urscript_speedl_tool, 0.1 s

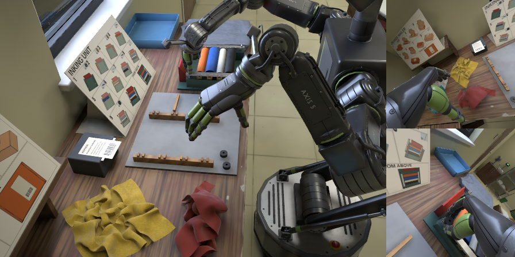R -53 736 1159, -1 100 0, -20 0 98, 18, tips 15 29 124, 24 61 126, 6 62 126, -10 43 56, -22 41 51. L 31 500 553, -1 100 0, 99 1 10, 96, tips 15 12 123, 21 -106 124, 4 -106 125, -13 -107 122, -28 -104 102. Base. Camera 829, -3 67 74, 100 5 0

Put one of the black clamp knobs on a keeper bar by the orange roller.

speedl(in_tool([-0.007, -0.002, 0.004, 0.00, 0.00, -1.80]), a=5) # right
rq_move(194) # right
set_thumb([-0.004, -0.024, 0.001]) # right
set_index([-0.002, 0.024, 0.001]) # right
set_middle([0.000, 0.024, 0.001]) # right
set_ring([0.000, 0.000, 0.000]) # right
set_little([0.000, 0.000, 0.000]) # right
speedl(in_tool([0.000, 0.000, 0.000, 0.00, 0.00, 0.00]), a=5) # left
rq_move(0) # left
set_thumb([0.000, 0.000, 0.000]) # left
set_index([0.000, 0.000, 0.000]) # left
set_middle([0.000, 0.000, 0.000]) # left
set_ring([0.000, 0.000, 0.000]) # left
set_little([0.000, 0.000, 0.000]) # left
set_base([0.000, 0.000, 0.00])
